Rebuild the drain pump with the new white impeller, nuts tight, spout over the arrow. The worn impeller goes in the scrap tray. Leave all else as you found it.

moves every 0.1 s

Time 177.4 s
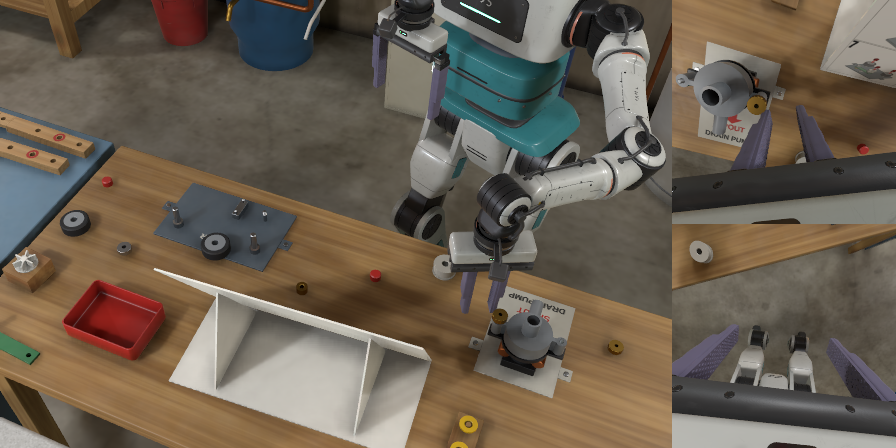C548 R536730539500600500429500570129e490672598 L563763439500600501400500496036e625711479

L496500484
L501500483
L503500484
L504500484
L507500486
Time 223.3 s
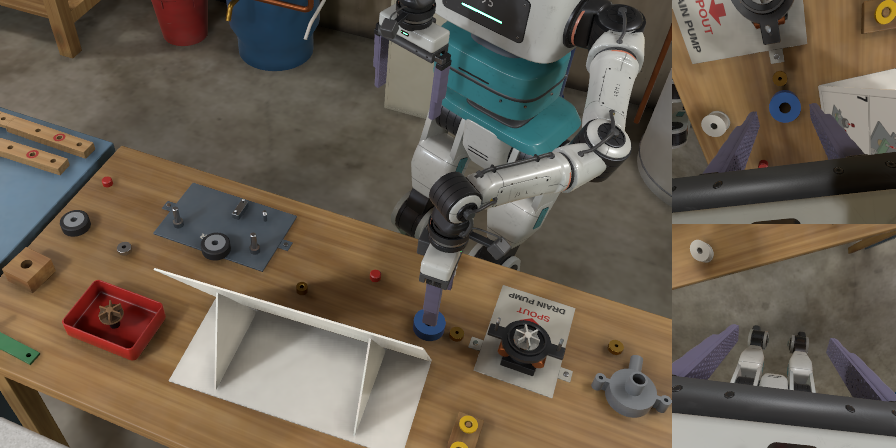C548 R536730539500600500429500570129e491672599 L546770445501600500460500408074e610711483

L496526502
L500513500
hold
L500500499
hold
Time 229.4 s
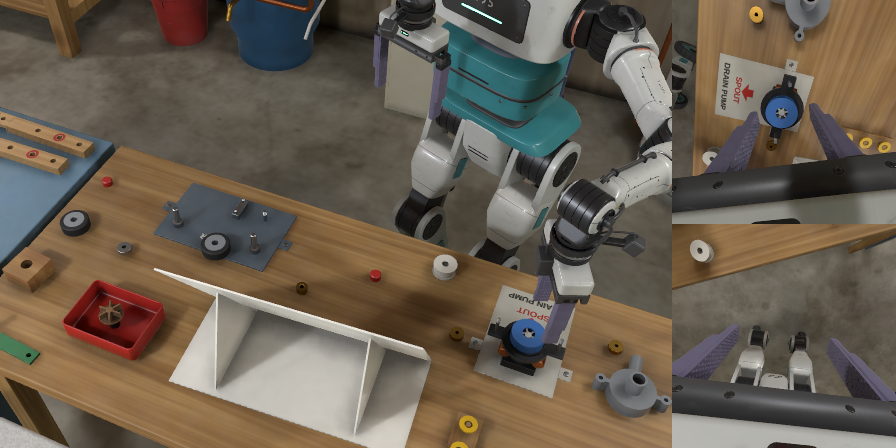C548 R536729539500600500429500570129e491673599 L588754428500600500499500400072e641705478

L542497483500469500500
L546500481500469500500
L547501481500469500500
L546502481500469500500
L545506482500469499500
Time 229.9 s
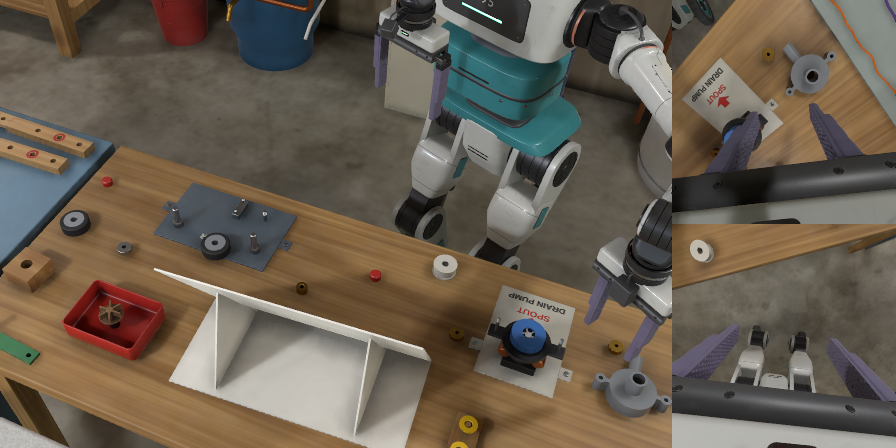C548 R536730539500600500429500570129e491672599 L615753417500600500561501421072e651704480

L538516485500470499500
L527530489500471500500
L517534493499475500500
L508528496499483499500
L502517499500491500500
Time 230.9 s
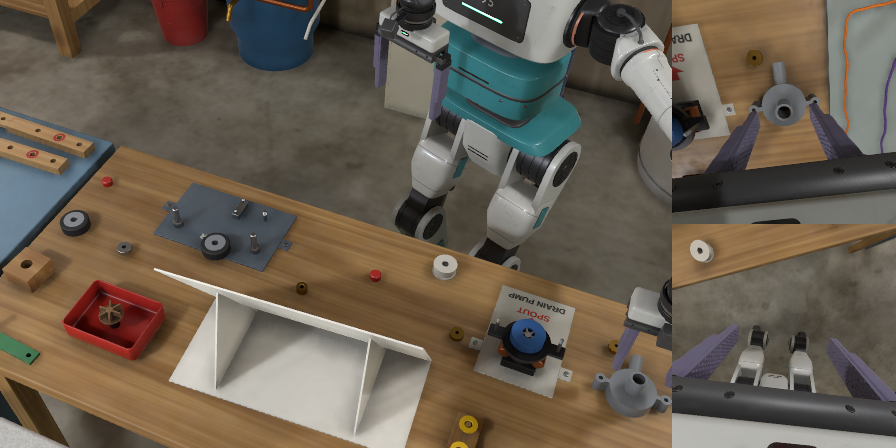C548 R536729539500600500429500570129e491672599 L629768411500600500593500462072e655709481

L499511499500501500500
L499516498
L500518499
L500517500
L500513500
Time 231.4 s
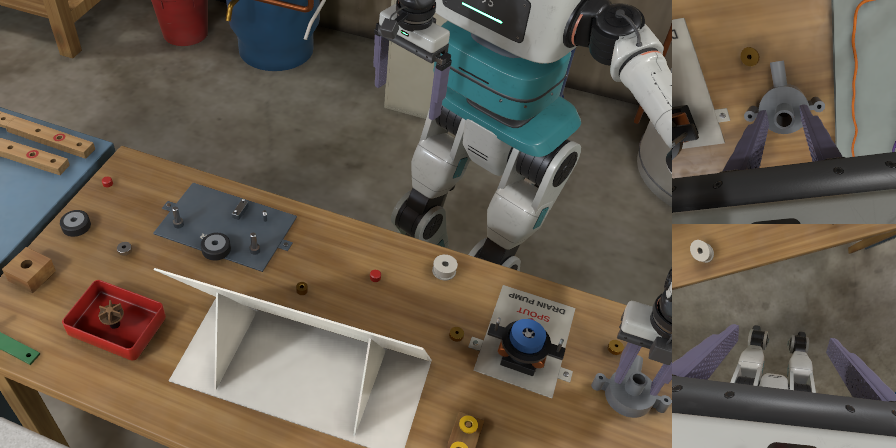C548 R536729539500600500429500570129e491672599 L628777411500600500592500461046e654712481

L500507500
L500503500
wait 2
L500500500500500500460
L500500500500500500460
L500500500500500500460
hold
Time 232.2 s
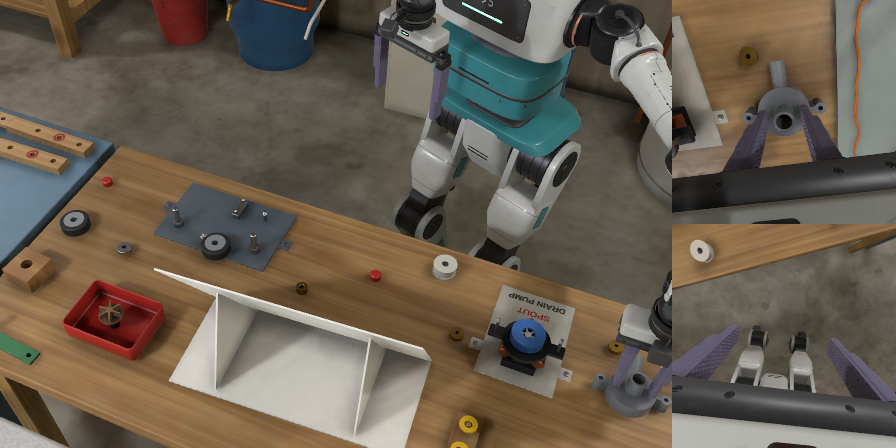C548 R536729539500600500429500570129e491672599 L628778411500600500592500461046e654713481

hold
L500500500500500500473
L500498500
L500490500
L500480500e502488499
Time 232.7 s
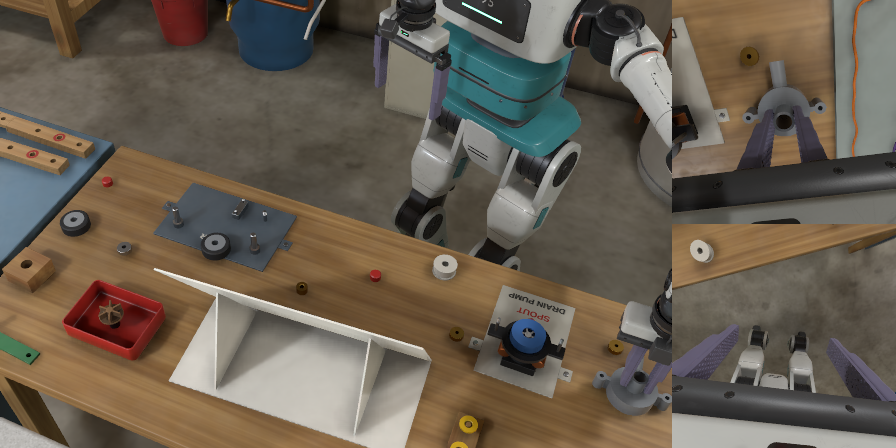C548 R536730539500600500429500570129e491672599 L628775411500600500592500461027e654712481

L500465500e501483499
L499453501
L495451503
L487454505
L476465510
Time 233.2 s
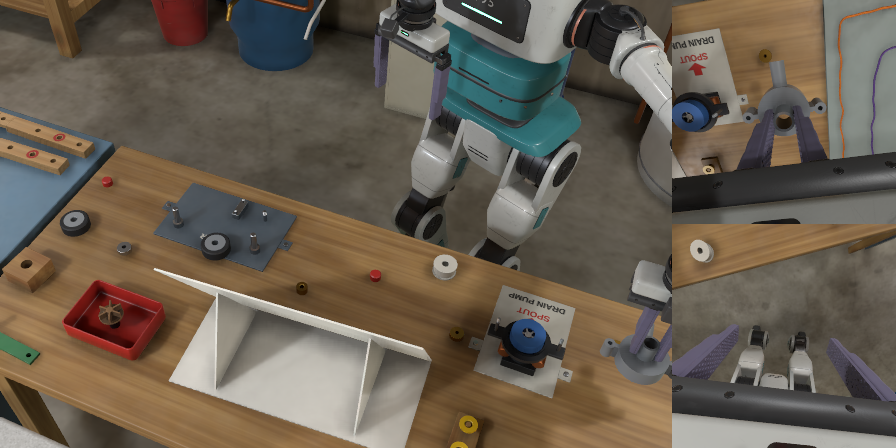C548 R536729539500600500429500570129e491672599 L624751413500600500592500461027e653703480

L465479515
L458490518
L453497519
L452500520
L453501520
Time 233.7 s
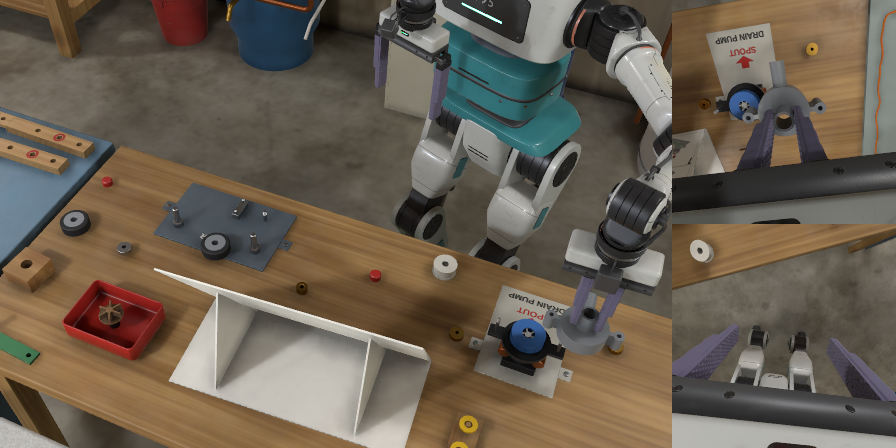C548 R536730539500600500429500570129e491672599 L600747423501600500592499461027e645703479

L455503519e481500497
L459506517
L473510511
L487513505
L496509502
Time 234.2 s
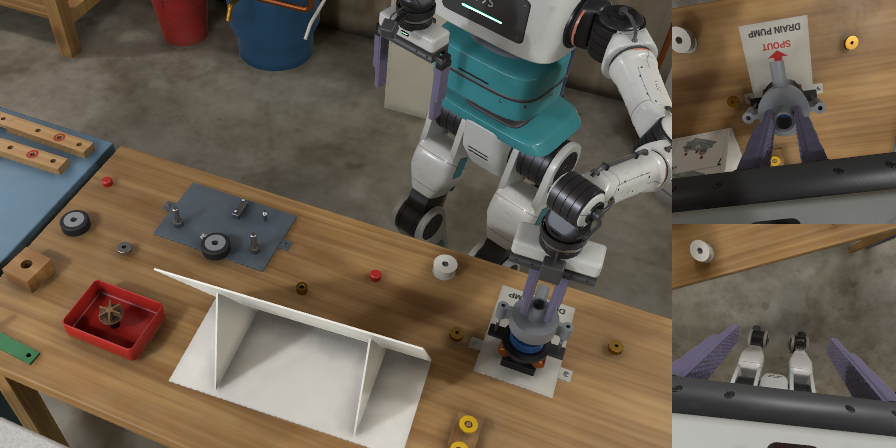C548 R536729539500600500429500570129e491673599 L585752429501600500592500461027e637705478

hold
hold
hold
L500505499
L500510499
L500513500
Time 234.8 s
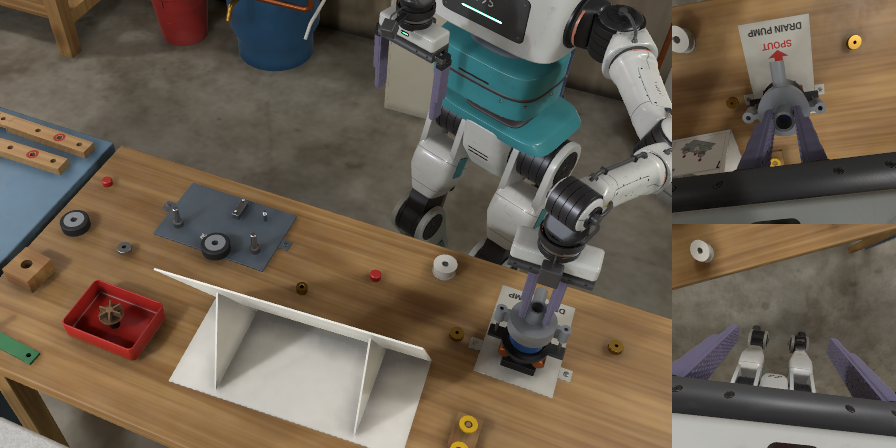C548 R536729539500600500429500570129e491673599 L585755429500600500592500461027e638706478

L500514500
L500514500
L500513500
L500511500
L500508500
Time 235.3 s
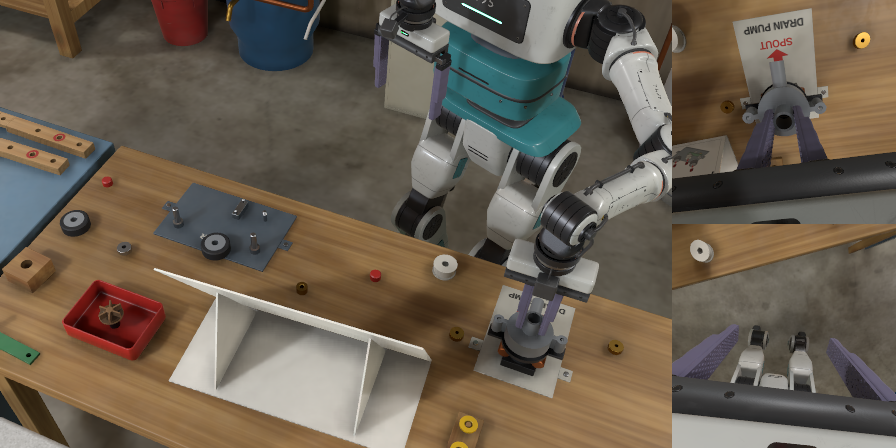C548 R536730539500600500429500570129e491673599 L585762429500600500592500461027e639710479

hold
hold
L500500500500500500511
hold
hold
hold
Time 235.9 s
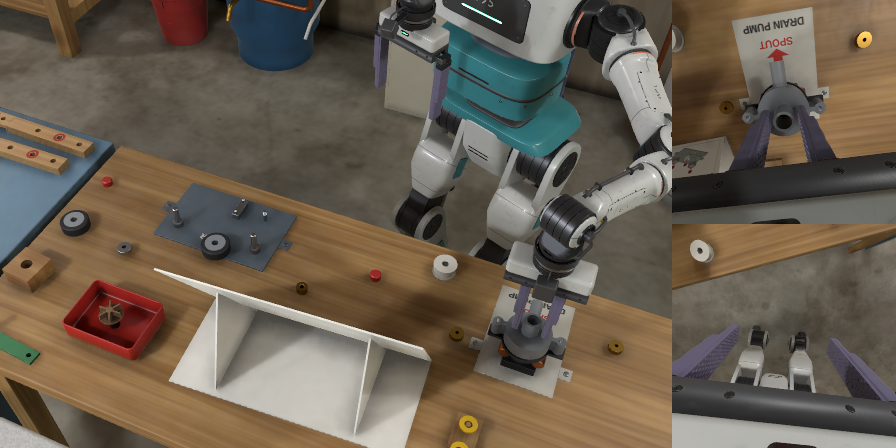C548 R536730539500600500429500570129e491673599 L585763429500600500592500461038e639710479

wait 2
L500499500
L500491500
L500482500
L497479501500498500500
L492481504500496500500
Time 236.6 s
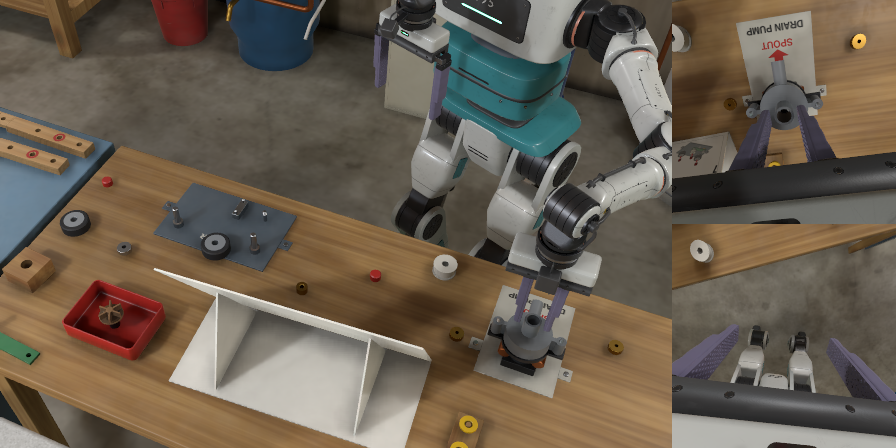C548 R536729539500600500429500570129e491673599 L584757430500600500593500462038e638707478

L478487509500495500500
L464495514500493500500
L458501517500492500500
L459506517500492500500
L466520514500493500500e478506503
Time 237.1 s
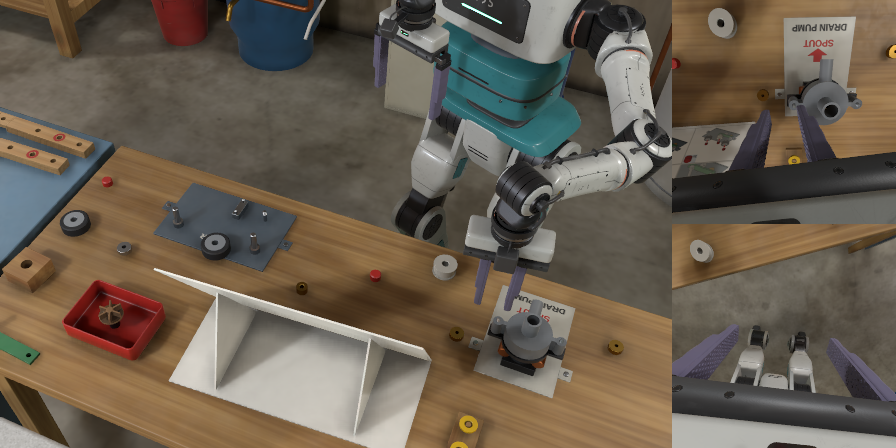C548 R536730539500600500429500570129e491673599 L568754436500600500596500473038e625707479

L474534510500493500500e485511503
L483544506500492500500
L490547504500493501500
L496538502500495501500
L499525501500497500500
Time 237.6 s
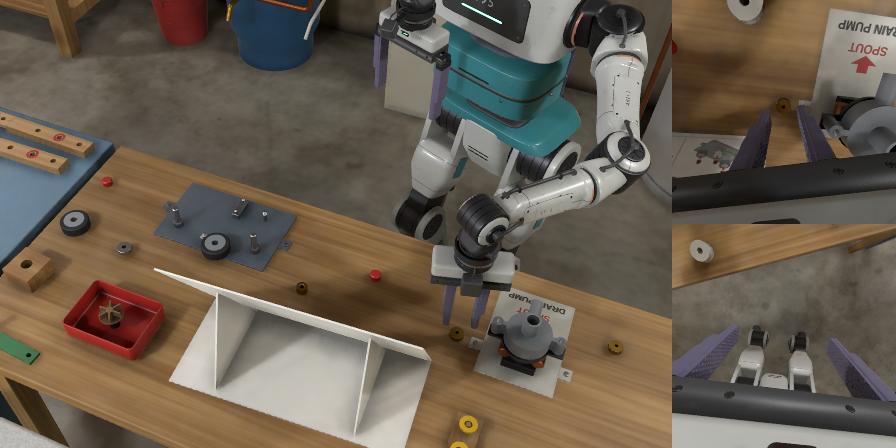C548 R536730539500600500429500570129e491672599 L557776441500600501599500488038e620716481

L499512500
hold
hold
hold
hold
L501505500
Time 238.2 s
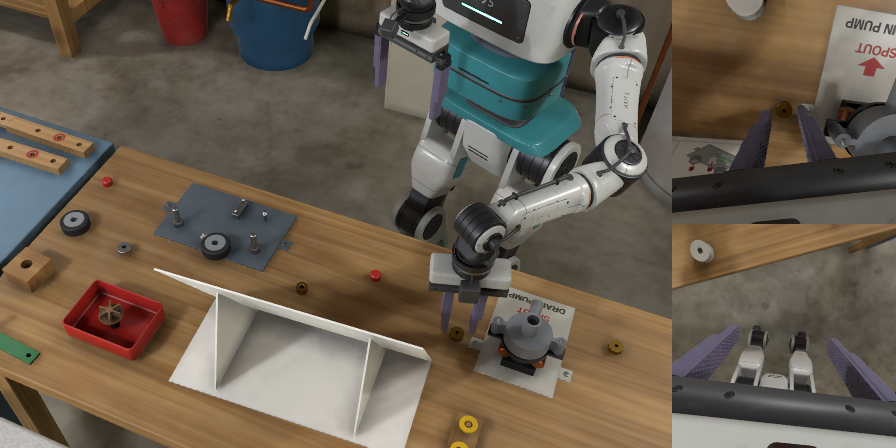C548 R536729539500600500429500570129e491672599 L557779441501600501599500489038e620717481

L501510501
L500512501
L500512500
L500511500
L500508500
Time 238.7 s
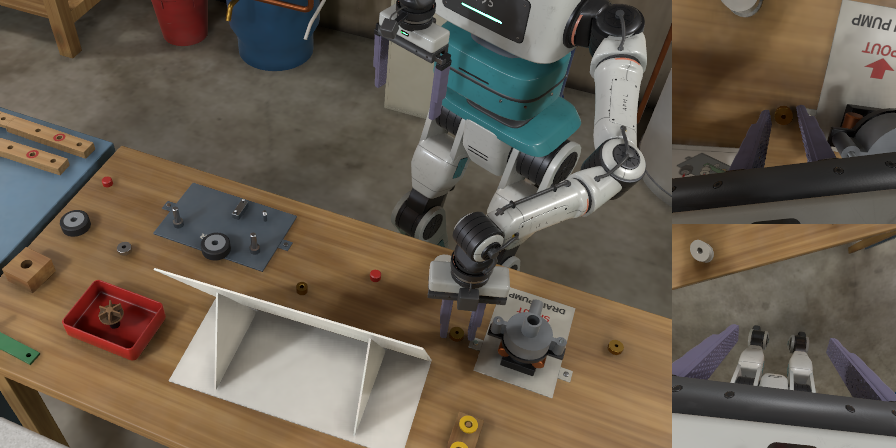C548 R536729539500600500429500570129e491672599 L557785441501600501599499489038e620720482

hold
L500501500
hold
hold
L500501500500500501462
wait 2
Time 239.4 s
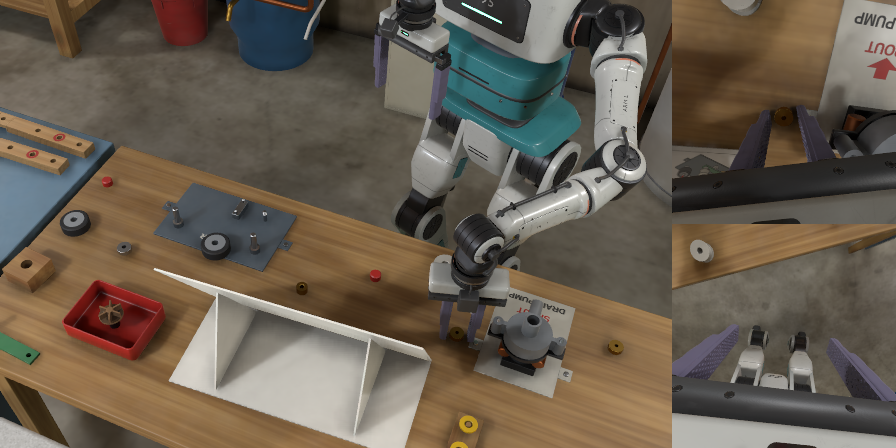C548 R536729539500600500429500570129e491672599 L557786441500600500599500489038e620720482

L500501500
hold
hold
L500498500500499500500
L500493500500498500500
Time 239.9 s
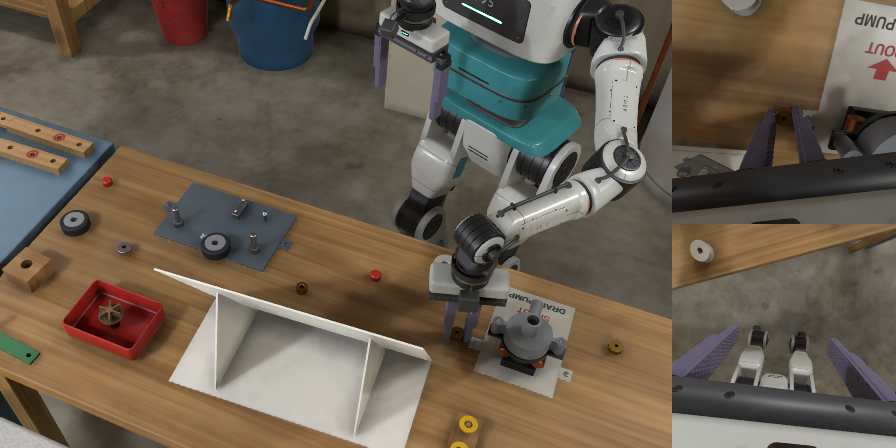C548 R536730539500600500429500570129e491672599 L557785441500600500599500490024e620721482

L500485500500491500500
L500478500500480500500
L500473500500469500500
L501470499500459500500e498487497
L503469498500453500500e500486497
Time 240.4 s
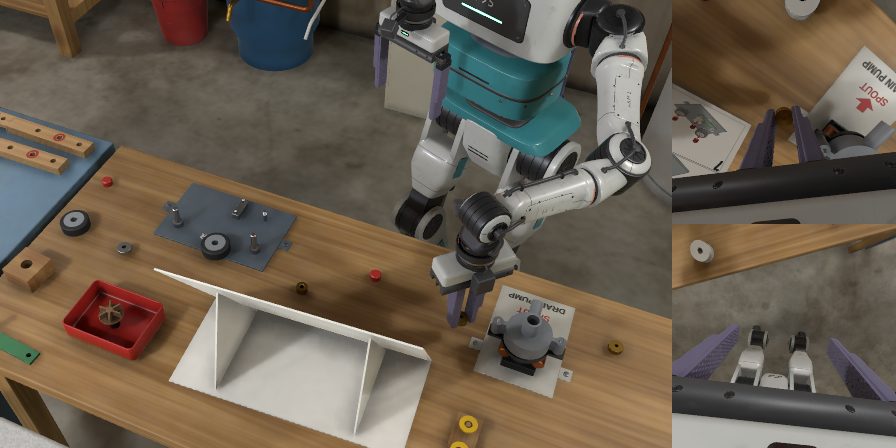C548 R536729539500600500429500570129e491672599 L558772441500600500590500544024e621716481

L505469498500452500500e501489498
L508472497500452500500e502491498
L511476496500451500500e505492498
L513483495500451500500e507494498
L516490493500452500500
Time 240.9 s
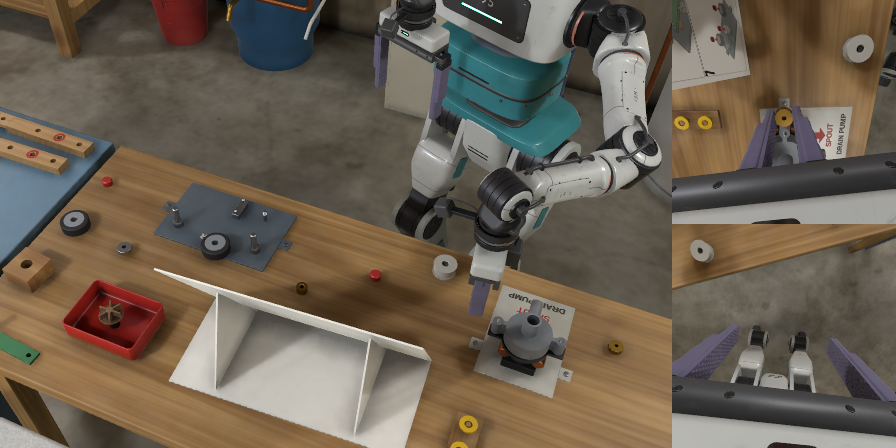C548 R536729539500600500429500570129e491672599 L563759438500600500519500598024e623711480

L519497492500457500500
L520501491500464500500
L517503493500475500500
L511505496500488500500
L506505498500496500500
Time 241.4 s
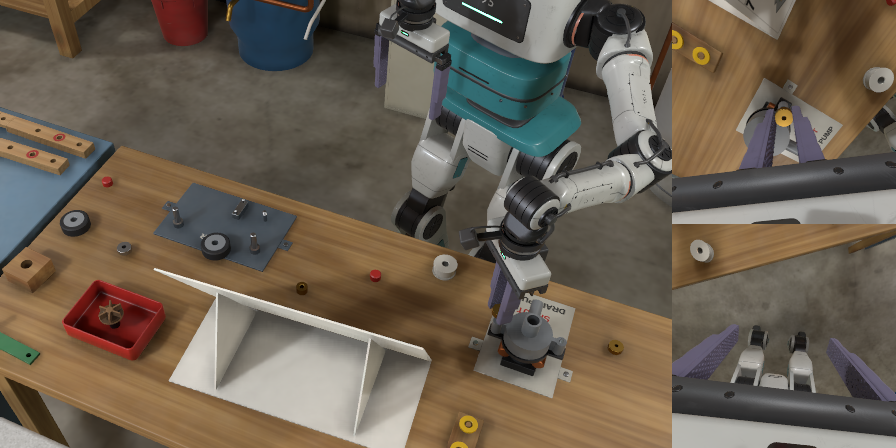C548 R536730539500600500429500570129e491672599 L572760435500600500471500596024e629713479

hold
hold
hold
L499502500
L499503500
L499504500
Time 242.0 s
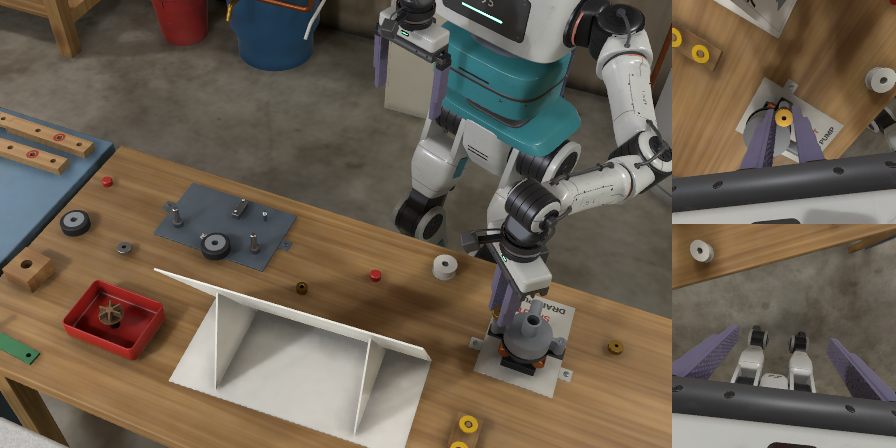C548 R536730539500600500429500570129e491672599 L572761435500600500470500595024e630714479

L500504500
L500504500
L499503501500502500500
L499501500500509500500
L499501500501520500500
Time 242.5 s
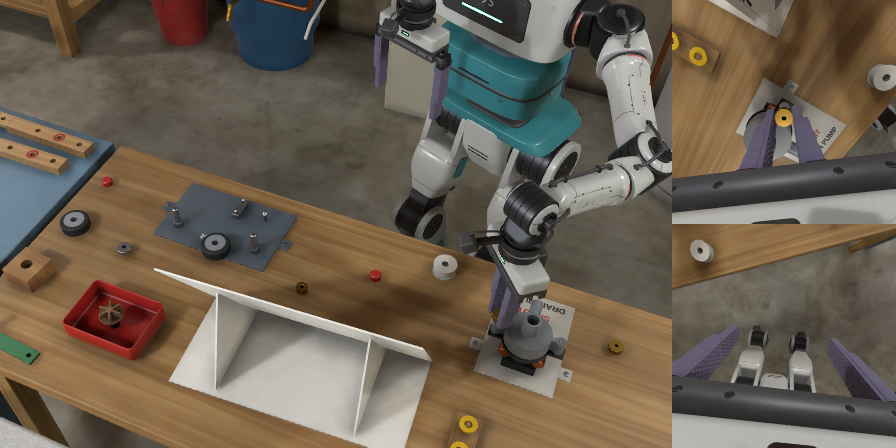C548 R536729539500600500429500570129e491672599 L572762435500600499473500596024e630714479

L500501501501536500500
L500501501500548500500
L500501501500552500500e504495499
L500501501501553500500
L500501501501554500500
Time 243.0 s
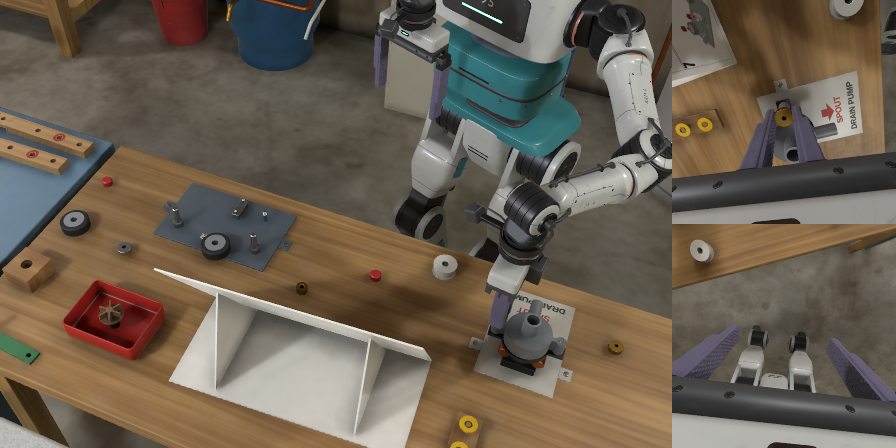C548 R536730539500600500429500570129e491672599 L572762435500600500558500581024e630712479

L500501501500554500500
L500501501500554500500
L500501500500554499500
L500501500500553499500e501496500
L500501500500553500500
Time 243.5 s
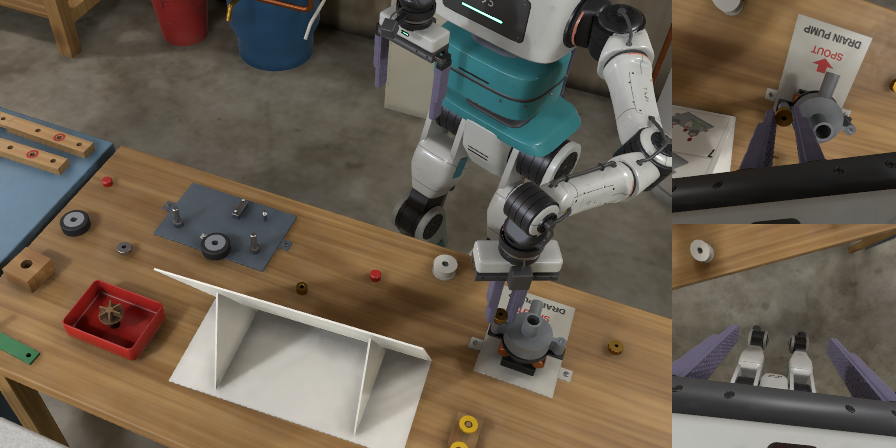C548 R536729539500600500429500570129e491672599 L572762435500600500600500492024e631711479

L500501500500554500500
L500501500500554499500
L500501500500553499500e499495499
L500501500500553500500
L500501500500554500500
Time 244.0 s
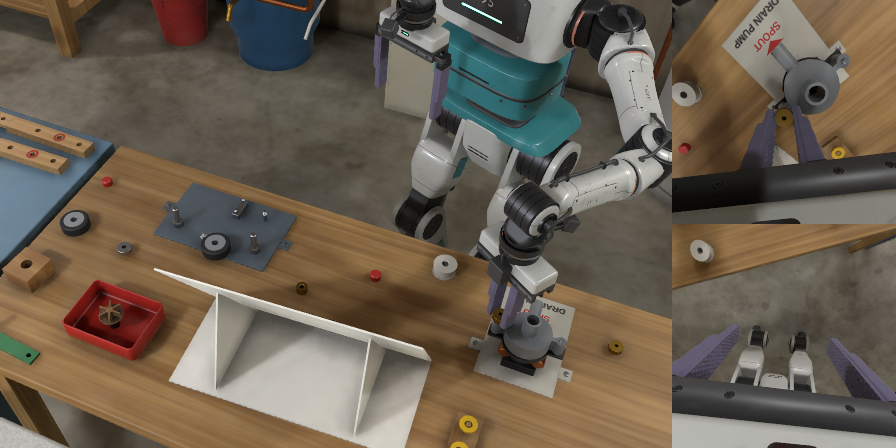C548 R536729539500600500429500570129e491672599 L572763435500600500545500411024e632709478

L500501500500554499500
L500501500500554500500
L500501500500554500500
L500501500500554500500e502497500
L499501500500553500500
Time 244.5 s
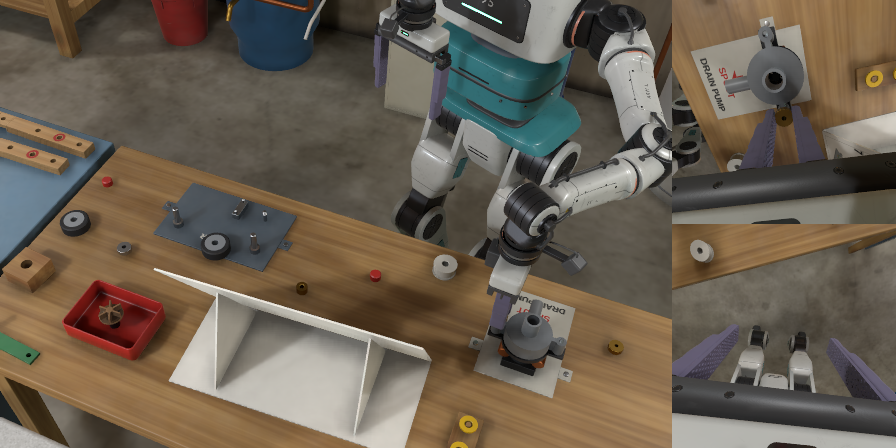C548 R536729539500600500429500570129e491672599 L572763435500600500455500411024e632708478

L499500500500553500500
L499499500500554500500
L499498500500554500500e501496500
L499498500500550500500
L500497500500531500500
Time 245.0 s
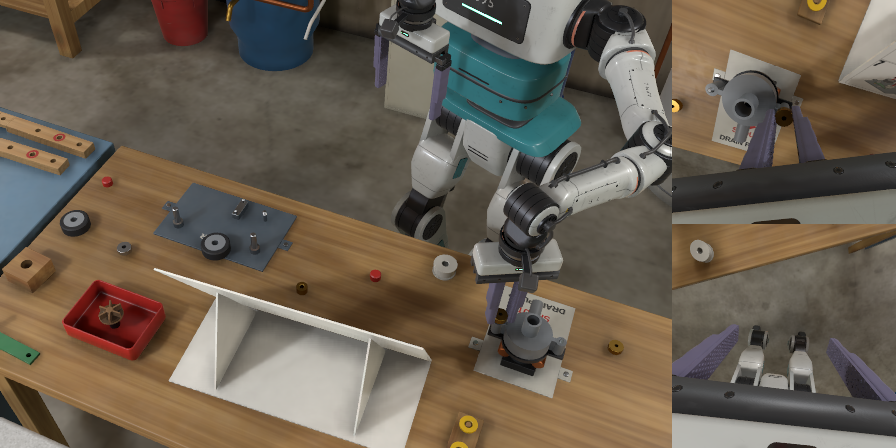C548 R536730539500600500429500570129e491673599 L572763434500600500400500492024e632707478

hold
hold
hold
L499498500500500500512
L499498500500498500500
L500498500500492500500
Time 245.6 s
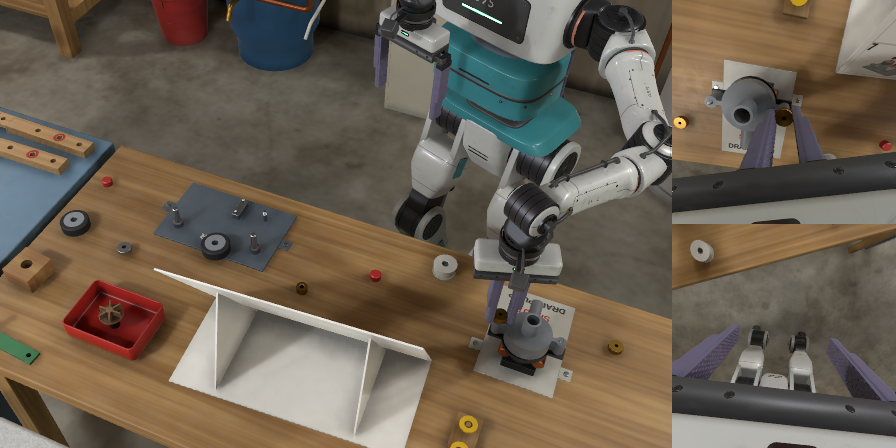C548 R536729539500600500429500570129e491673599 L572763434500600500400500507024e632707478

L499498500500488500500
L495497500500491500500
L493500500
L495501494
L496501489
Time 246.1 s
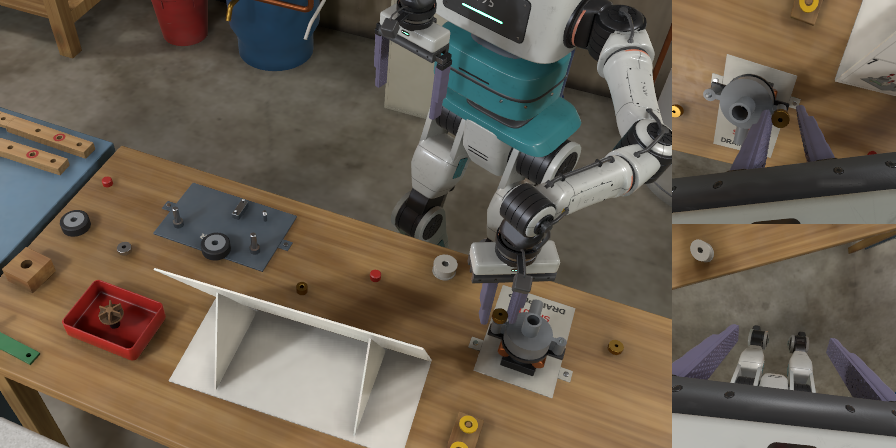C548 R537729539500600500429500570129e491673598 L571762433500600501400500496037e629707478

L493501487
L489501489
L484501494
L481501500
L483501507
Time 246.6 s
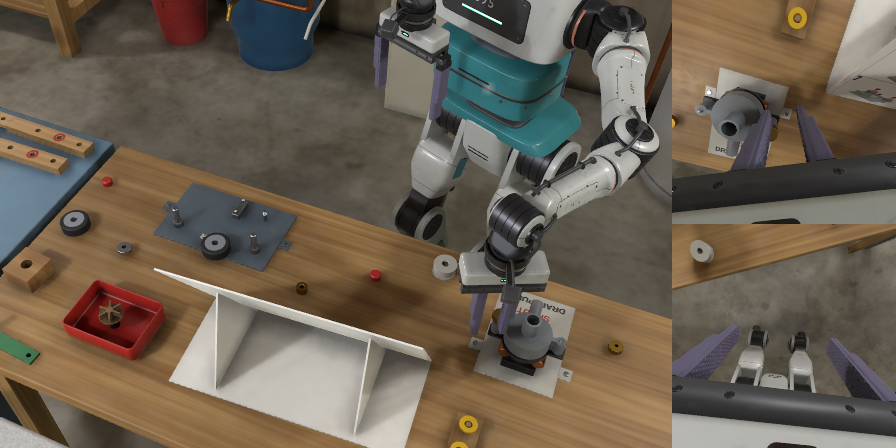C548 R536730539500600500429500570129e491673598 L565762429500600500400500496036e620705480

L488501511
L492502515
L498502518
L502502517
L503502515
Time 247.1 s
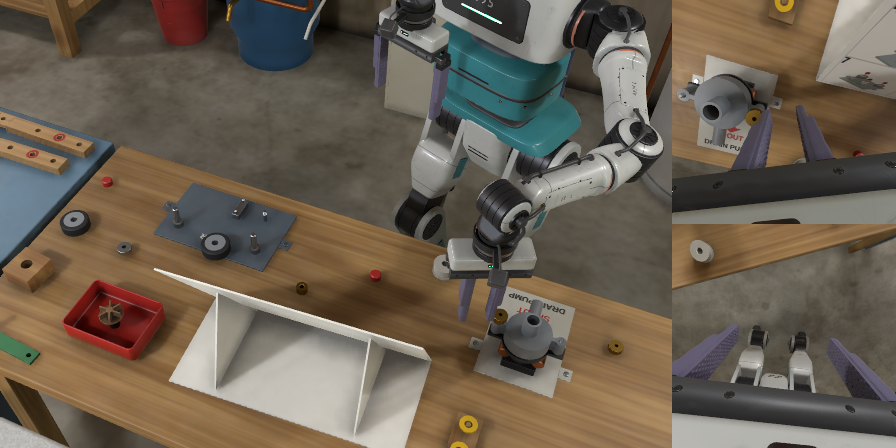C548 R536730539500600500429500570129e491673599 L562762436499600499400499497035e622707479

L506502513e513499498
L510502511e514500498
L515502507
L518502502
L517503495
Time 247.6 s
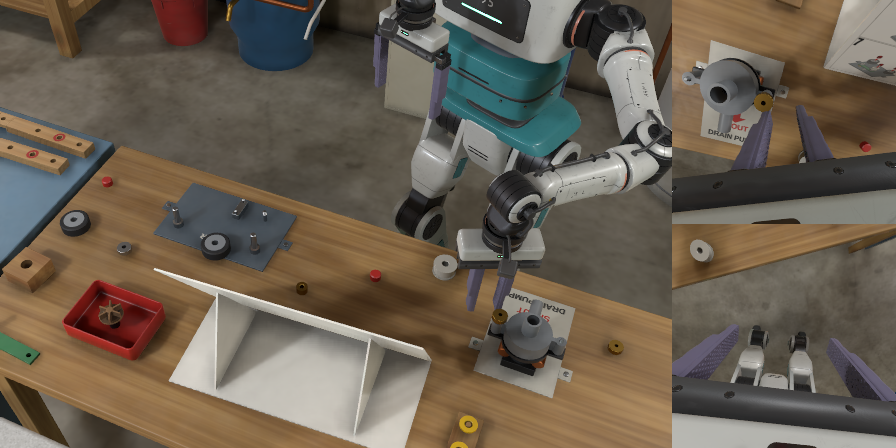C548 R536729540500600500429500570129e491673599 L566762440499600500400499497035e630708478

L514503489
L511503483
L506503477
L498503479
L497501485
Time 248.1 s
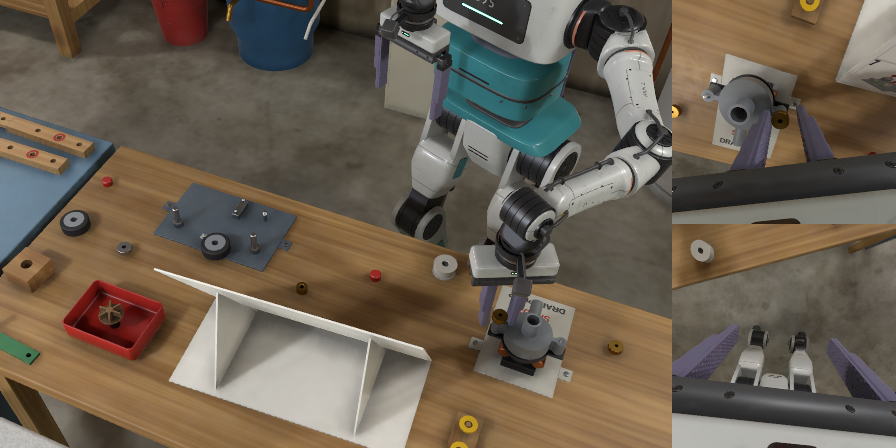C548 R537730539500600500429500570129e491673598 L571763434500600501400500495037e629707478

R499500501 L493500487
L488500489
L483500494
L481500501499501501500
L484500507
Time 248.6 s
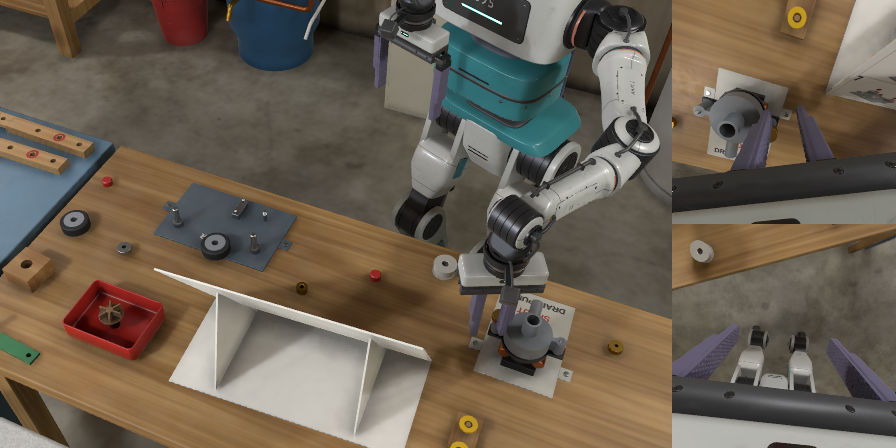C548 R536730539500600500429500570129e491673599 L566763428500600499400500496036e620706479

L489500511
L493501515
L498501518
L502501516
L503501515
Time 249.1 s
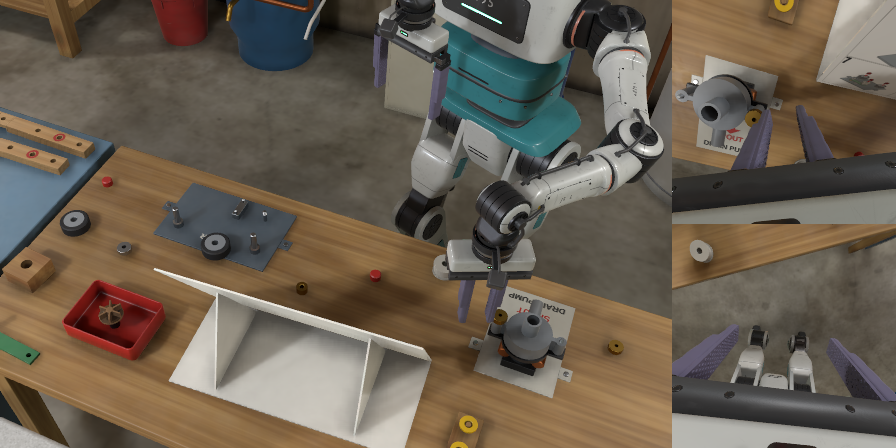C548 R536730539500600500429500570129e491673599 L562763436499600499400499497035e623707479

L506501513
L510501511
L515502507
L518502502
L518502495
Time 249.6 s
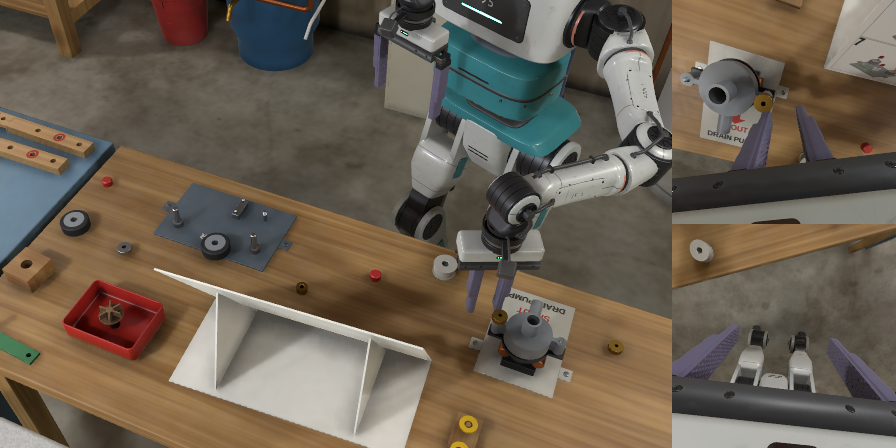C548 R536729540500600500429500570129e491673599 L566763440499600500400499497035e630709479

L514502489
L511502483
L506502478498499500500
L510502478497494499500
L513502478495486499500e509496500
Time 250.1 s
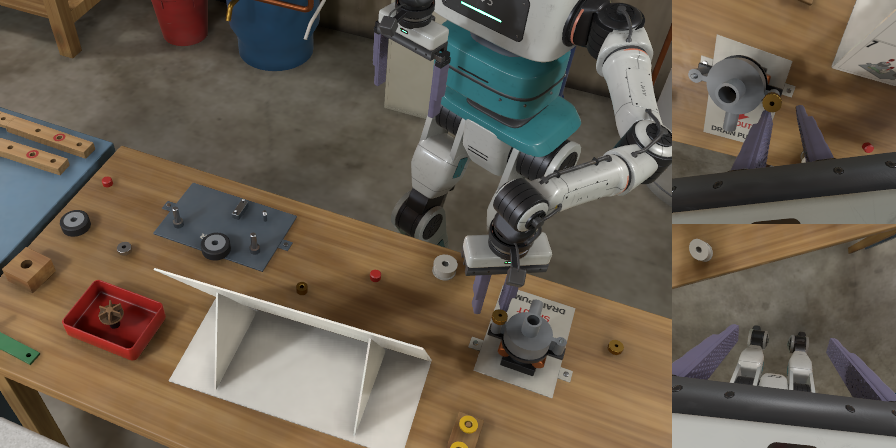C548 R536729541500600499429501570129e491673599 L569763440500600504400500493035e630709479

L514502479495469499500e510495499
L513502480495453498500
L512503483496446497500
L501502498498451499500
L499499501498470499500
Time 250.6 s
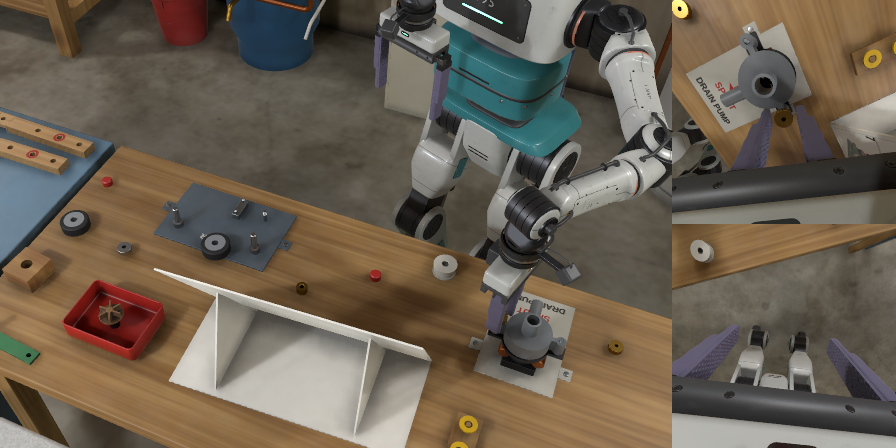C548 R536730539500600500429500570129e491672598 L572763434500600500441500419036e632709478

L499499501499490499500
R500500500
R500500499 L501501499500500500500
hold
L501500500500500500464
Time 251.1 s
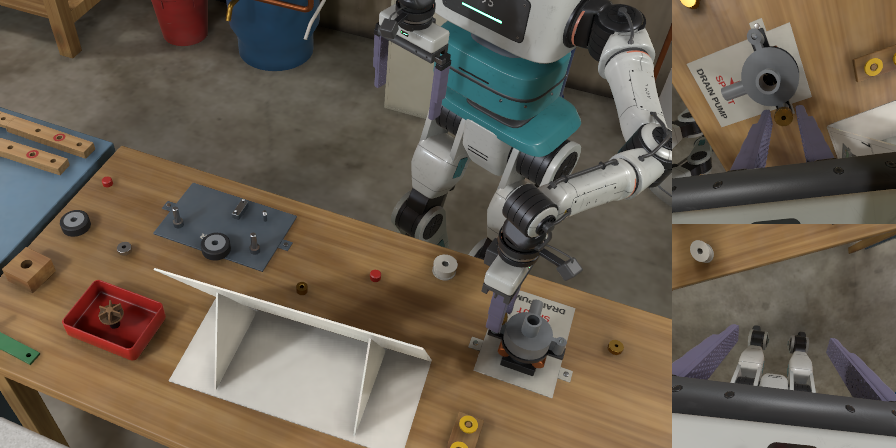C548 R536729539500600500429500570129e491672599 L572763435500600500444500417036e632709478

L500500500500501500500
L500500500500502500500
L500500500500508500500
L500500500500515500500
L500500500500525500500
